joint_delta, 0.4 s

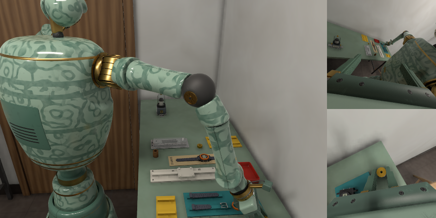R joints 67 103 -142 82 -15 -24 1, 54 -780 816, 15 -60 -79, -97 -25 0, 25. L joints 36 64 -7 118 -68 94 -55, 350 212 1220, -12 -95 -30, -92 -1 39, 110. Torso joints 361. Base. Camera -622 -736 1499, 82 38 -43, 43 -90 0

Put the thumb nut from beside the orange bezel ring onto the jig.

R358565677592595496382493 B500500500
